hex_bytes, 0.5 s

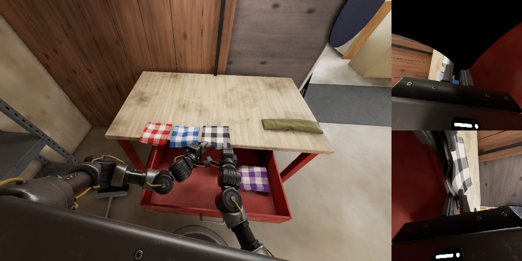R 144 629 414, 8 34 94, 3 -94 34, 12. L 49 628 423, 54 30 79, -3 94 -34, 15. Base. Camera 1458, 0 77 64, 100 0 0

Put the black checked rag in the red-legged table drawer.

8017B07FD800800800EFB8068547FE8087F87EEEF3800800800
